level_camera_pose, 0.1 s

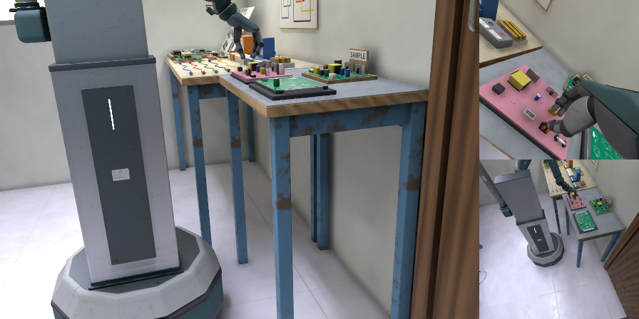R 21 108 1442, 0 100 0, 98 0 21, 18, tips 15 30 125, 24 63 125, 6 63 125. Base. Camera 993, -2 31 95, 100 6 0
R505527611500600500598500521018t500500500i500500500m500500500 B500500500

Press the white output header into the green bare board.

R505527610500600500598500521017 B524500500
